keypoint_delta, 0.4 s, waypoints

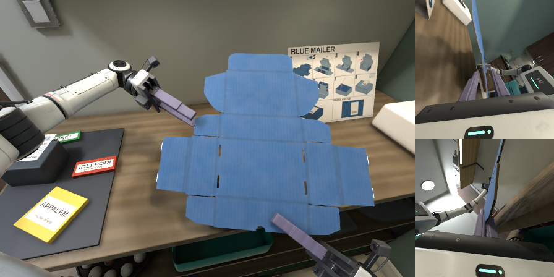R 158 417 189, -80 -33 50, 5 79 61, 3. L -43 290 403, 82 25 -51, -4 -86 -50, 38. Base. Head 20 42. Camera 473, 0 67 74, 100 0 0

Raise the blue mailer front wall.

R500500500500503503500496497 L573501489501506503501498499 B500500500
